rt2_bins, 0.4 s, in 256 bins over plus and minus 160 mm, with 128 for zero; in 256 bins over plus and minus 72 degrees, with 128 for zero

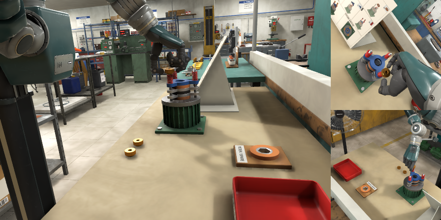R 460 -93 170, -1 0 -100, 95 31 -1, 21, tips 16 22 107, 17 71 108, 6 44 74, -10 40 66, -22 39 59. Base. Camera 484 -772 264, -6 96 -28, 100 5 -7

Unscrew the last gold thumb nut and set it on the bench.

0 126 128 128 127 127 49 201 128 128 128 128 128 128 128 128 128 128 128 128 128 128 128 128 128 128
